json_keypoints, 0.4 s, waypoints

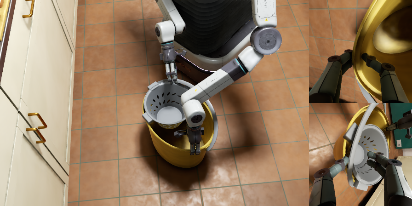R 478 156 341, 37 59 -72, 68 36 64, 43, tips 0 -36 146, 12 24 147, -12 24 147. L 662 437 266, 15 18 -97, -63 -73 -24, 4, tips 0 11 145, 12 -8 146, -12 -11 147. Camera 1177 786 1645, -35 -40 -85, -69 72 -5
{"right": {"points": [433.5, 85.3, 427.0, 456.5, 144.3, 320.3, 499.2, 167.0, 360.7], "thumb": [0.0, -36.4, 146.0], "index": [11.5, 23.7, 146.7], "middle": [-11.5, 23.7, 146.7]}, "left": {"points": [643.7, 415.2, 382.9, 654.5, 428.5, 263.5, 669.6, 445.9, 269.2], "thumb": [0.0, 11.2, 145.3], "index": [11.5, -8.5, 146.5], "middle": [-11.5, -10.8, 147.1]}}

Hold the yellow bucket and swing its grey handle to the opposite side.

{"right": {"points": [466.6, 79.3, 446.9, 489.1, 141.1, 342.8, 530.6, 156.5, 375.5], "thumb": [0.0, -35.5, 145.8], "index": [11.5, 15.9, 146.7], "middle": [-11.5, 15.9, 146.7]}, "left": {"points": [643.0, 414.3, 383.1, 655.2, 429.1, 264.2, 667.9, 443.8, 269.0], "thumb": [0.0, 6.2, 142.9], "index": [11.5, -5.1, 145.3], "middle": [-11.5, -5.2, 145.2]}}
